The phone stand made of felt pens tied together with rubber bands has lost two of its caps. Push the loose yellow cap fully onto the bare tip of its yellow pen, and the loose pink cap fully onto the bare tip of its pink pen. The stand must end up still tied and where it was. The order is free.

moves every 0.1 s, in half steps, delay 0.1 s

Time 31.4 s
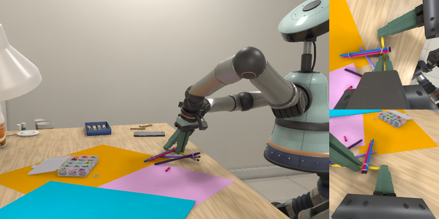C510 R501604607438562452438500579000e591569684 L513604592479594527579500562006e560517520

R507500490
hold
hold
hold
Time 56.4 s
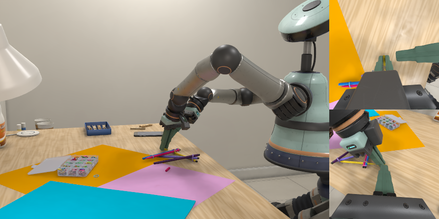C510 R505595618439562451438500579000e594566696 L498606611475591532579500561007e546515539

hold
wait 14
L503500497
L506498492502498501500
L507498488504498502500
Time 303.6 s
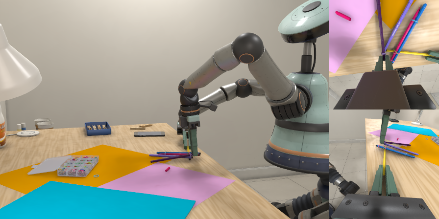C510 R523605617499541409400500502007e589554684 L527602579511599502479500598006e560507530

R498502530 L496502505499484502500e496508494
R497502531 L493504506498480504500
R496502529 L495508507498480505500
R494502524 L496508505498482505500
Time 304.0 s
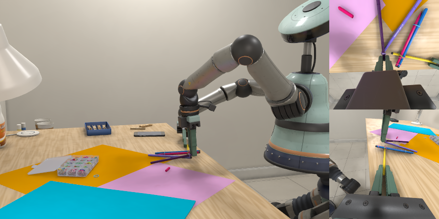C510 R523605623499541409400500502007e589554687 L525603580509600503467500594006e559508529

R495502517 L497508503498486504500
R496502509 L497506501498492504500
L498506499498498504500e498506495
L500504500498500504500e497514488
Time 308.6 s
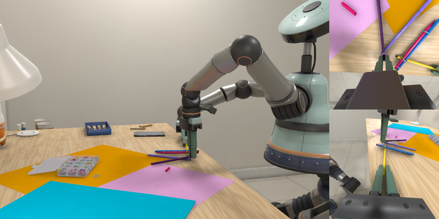C510 R522605626499540409400500502007e590556687 L525605581504600501459500591011e559509530

R499502487 L500498500
R499502487 L500492500
R500502489 L499484502500504500513
L493476510500516500500
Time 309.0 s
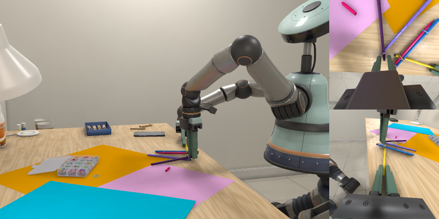C510 R522605624499541409400500502007e589556686 L525604581504600501459500591017e559509530

L487470519501528498526
L480476531502534496500
L476486540500536496500
L474498545500536496500
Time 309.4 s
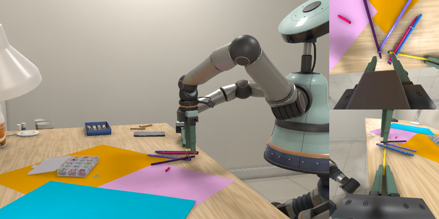C510 R522605624498541409400500502007e589556686 L522598585505600501476500597048e557509531

L475506546502536496500e462518538
L479514537502534496500e464528523
L485522524502532496500
L493526512503520499500
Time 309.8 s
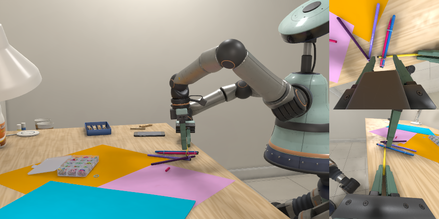C510 R522605624499541409400500502007e589556686 L517599594509600499503501600052e549512540

L498524504
L500520500
L500516500
L500508500
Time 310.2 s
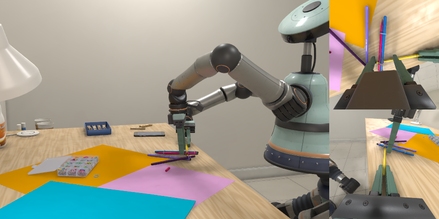C510 R522605624499541409400500502007e589556686 L516605596509600499512500599052e546515542

hold
hold
L500500500500500500460
L500500500500500500460
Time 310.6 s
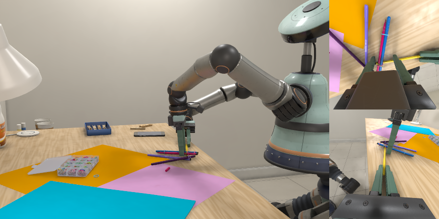C510 R522605624499541409400500502007e589556686 L517606596509600499512500599052e546515542

L500500500500500500460
L498500499500500500462
hold
hold
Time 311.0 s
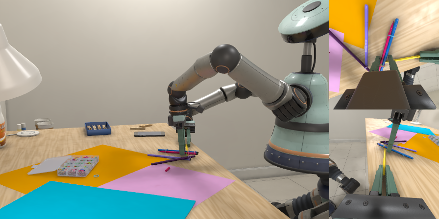C510 R522605624499541409400500502007e589556686 L516605596509600499512500599020e546515542

hold
hold
hold
hold
hold
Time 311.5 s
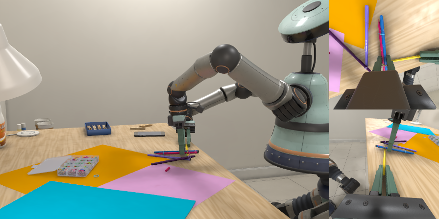C510 R522605624499541409400500502007e589556686 L516605596509600499512500599014e546515542

hold
hold
hold
hold
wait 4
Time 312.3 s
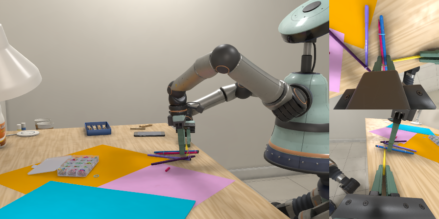C510 R522605624499541409400500502007e589556686 L516605596509600499512500599014e546515542

hold
hold
hold
hold
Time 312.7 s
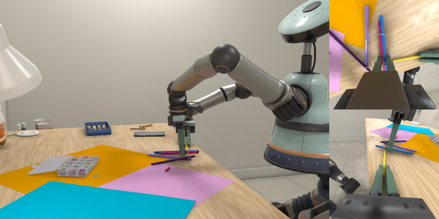C510 R522605624499541409400500502007e589556686 L516605596509600499512500599014e546515542

hold
hold
hold
hold
hold
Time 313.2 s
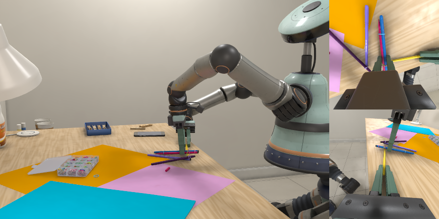C510 R522605624499541409400500502007e589556686 L516605596509600499512500599014e546515542

hold
hold
hold
hold
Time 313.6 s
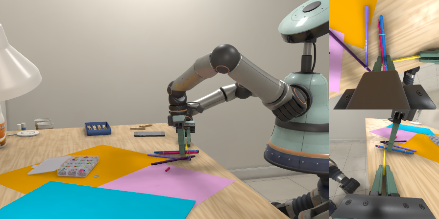C510 R522605624499541409400500502007e589556686 L516605596509600499512500599014e546515542

hold
hold
hold
hold
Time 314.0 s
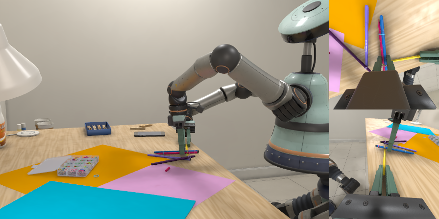C510 R522605624499541409400500502007e589556686 L516605596509600499512500599014e546515542

hold
hold
hold
hold
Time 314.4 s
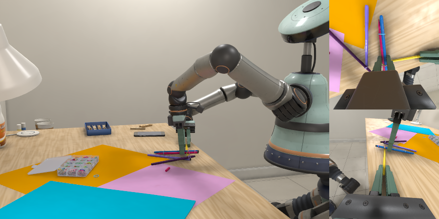C510 R522605624499541409400500502007e589556686 L516605596509600499512500599014e546515542

hold
hold
hold
hold
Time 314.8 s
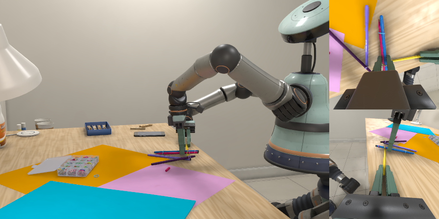C510 R522605624499541409400500502007e589556686 L516605596509600499512500599014e546515542

hold
hold
hold
hold
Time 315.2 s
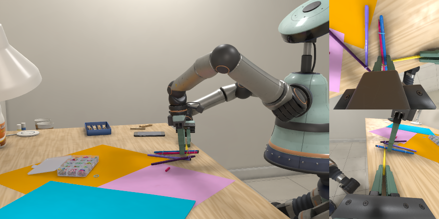C510 R522605624499541409400500502007e589556686 L516605596509600499512500599014e546515542

hold
hold
hold
hold
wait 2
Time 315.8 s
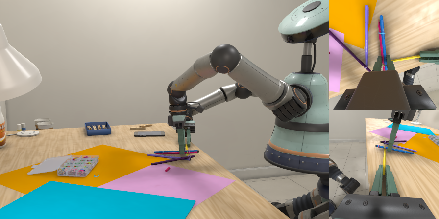C510 R522605624499541409400500502007e589556686 L516605596509600499512500599013e546515542

hold
hold
hold
hold
hold
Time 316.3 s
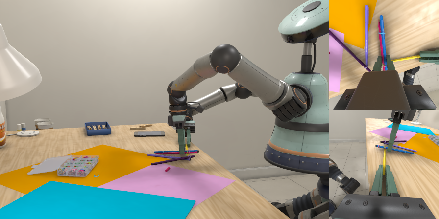C510 R522605624499541409400500502007e589556686 L516605596509600499512500599013e546515542

hold
hold
hold
hold
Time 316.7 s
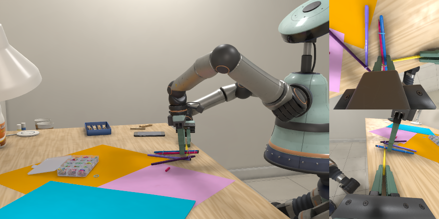C510 R522605624499541409400500502007e589556686 L516605596509600499512500599013e546515542

hold
hold
hold
hold
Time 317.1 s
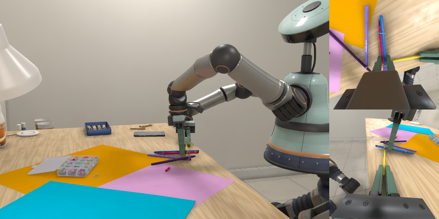C510 R522605624499541409400500502007e589556686 L516605596509600499512500599013e546515542

hold
hold
hold
hold
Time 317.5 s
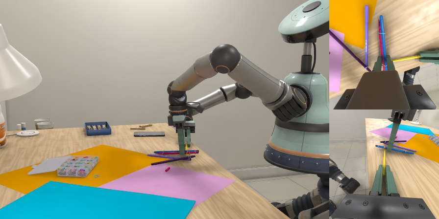C510 R522605624499541409400500502007e589556686 L516605596509600499512500599013e546515542

hold
hold
hold
hold
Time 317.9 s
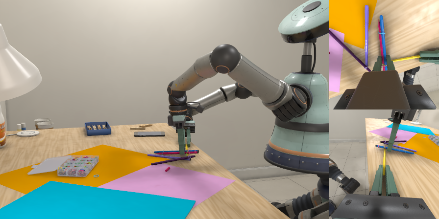C510 R522605624499541409400500502007e589556686 L516605596509600499512500599013e546515542

hold
hold
hold
hold
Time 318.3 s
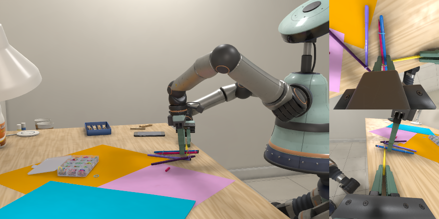C510 R522605624499541409400500502007e589556686 L516605596509600499512500599013e546515542

hold
hold
hold
hold
hold
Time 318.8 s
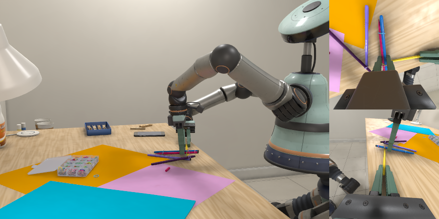C510 R522605624499541409400500502007e589556686 L516605596509600499512500599013e546515542

hold
hold
hold
hold
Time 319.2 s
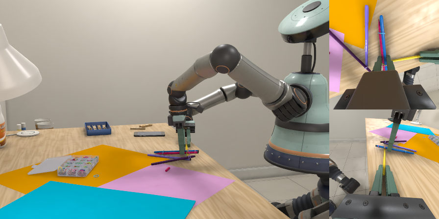C510 R522605624499541409400500502007e589556686 L516605596509600499512500599013e546515542

hold
hold
hold
hold
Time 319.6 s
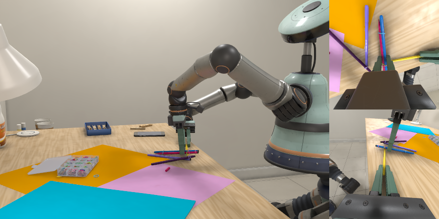C510 R522605624499541409400500502007e589556686 L516605596509600499512500599013e546515542

hold
hold
hold
hold
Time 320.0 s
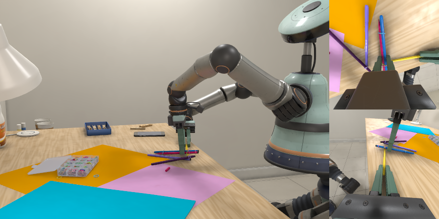C510 R522605624499541409400500502007e589556686 L516605596509600499512500599013e546515542

hold
hold
hold
hold
hold
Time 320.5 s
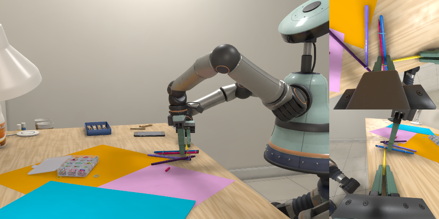C510 R522605624499541409400500502007e589556686 L516605596509600499512500599013e546515542

hold
hold
hold
hold
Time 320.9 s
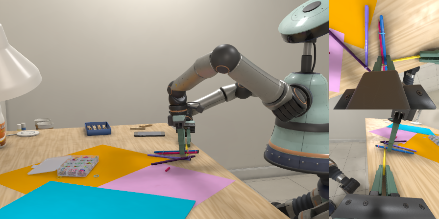C510 R522605624499541409400500502007e589556686 L516605596509600499512500599013e546515542

hold
hold
hold
hold
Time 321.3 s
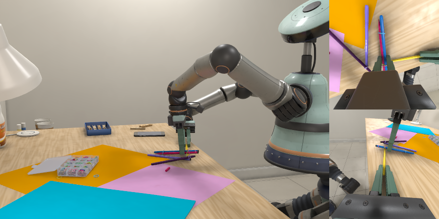C510 R522605624499541409400500502007e589556686 L516605596509600499512500599013e546515542

hold
hold
hold
hold
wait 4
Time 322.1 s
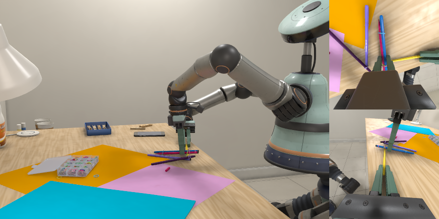C510 R522605624499541409400500502007e589556686 L516605596509600499512500599013e546515542

hold
hold
hold
hold
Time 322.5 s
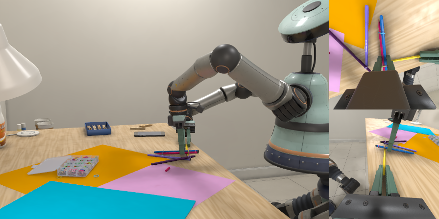C510 R522605624499541409400500502007e589556686 L516605596509600499512500599013e546515542

R501500498 L499500502
R501498498 L501496503
L501496507
R501496498 L501496513
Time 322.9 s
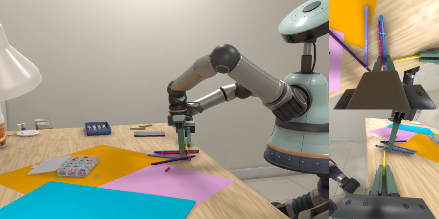C510 R522605624499541409400500502007e589555686 L516605596509600499512500599013e546515542

L500496520
L500498524e489506515
L499500528500500500500e485514513
L499500528e486510516
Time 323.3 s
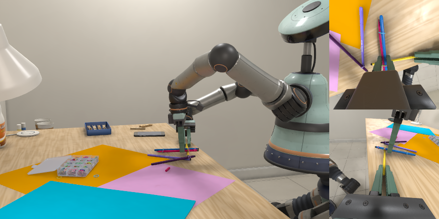C510 R522604623499541409400500502007e589555686 L517604600509600499512500599013e545515545

L500498529e489506519
R500500500 L501498527e490506517
L501498522e493508512
L501498518e492508508
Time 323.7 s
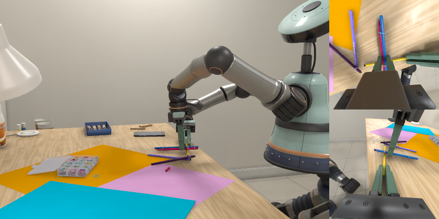C510 R522604623499541409400500502007e589555686 L517604606509600499512500599013e542517548

Le496506505
hold
L500500500
hold
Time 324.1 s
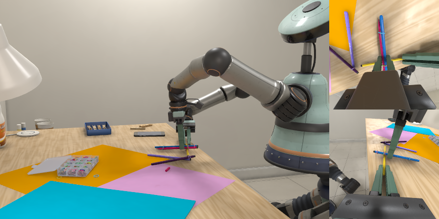C510 R522604623499541409400500502007e589555686 L517604608509600499512500599013e541518549

hold
hold
hold
hold
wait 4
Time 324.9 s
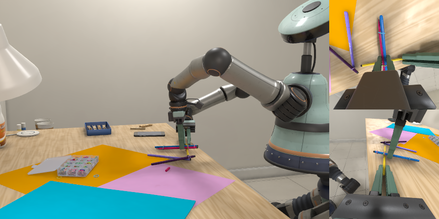C510 R522604623499541409400500502007e589555686 L517604608509600499512500599013e541518549

hold
hold
hold
hold
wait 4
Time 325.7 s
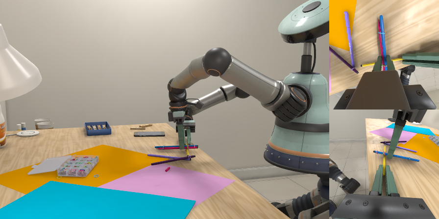C510 R522604623499541409400500502007e589555686 L517604608509600499512500599013e541518549

hold
hold
hold
hold
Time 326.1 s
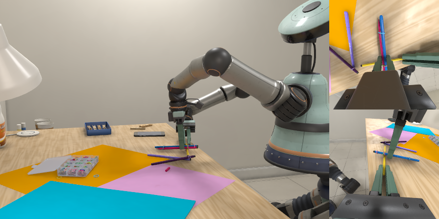C510 R522604623499541409400500502007e589555686 L517604608509600499512500599013e541518549

hold
hold
hold
hold
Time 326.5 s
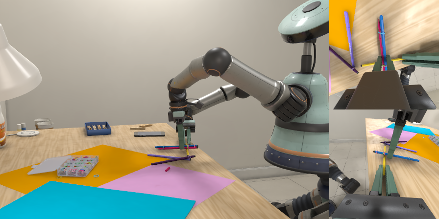C510 R522604623499541409400500502007e589555686 L517604608509600499512500599013e541518549

hold
hold
hold
hold
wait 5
